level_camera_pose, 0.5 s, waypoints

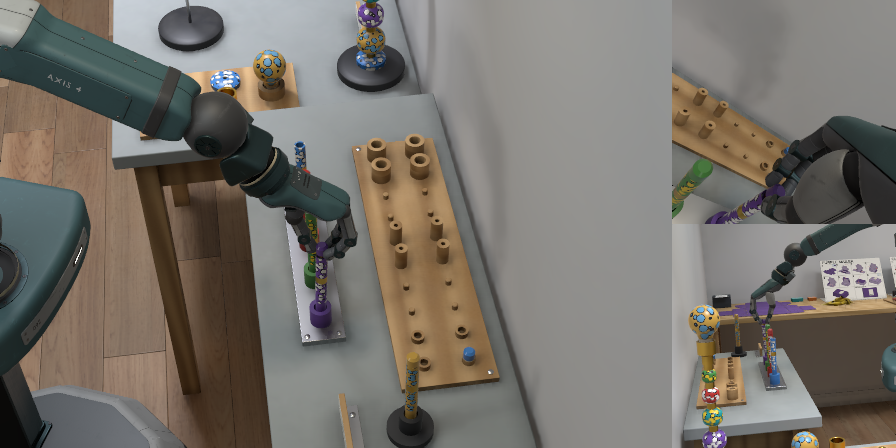R -45 1057 956, 0 100 0, 99 0 -14, 7, tips 15 35 124, 24 57 125, 6 58 125. Base. Camera 1210, -2 73 68, 100 2 0
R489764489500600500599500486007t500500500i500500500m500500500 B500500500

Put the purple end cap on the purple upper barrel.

R487766489500600500599500486000t500510497i499495499m500495498
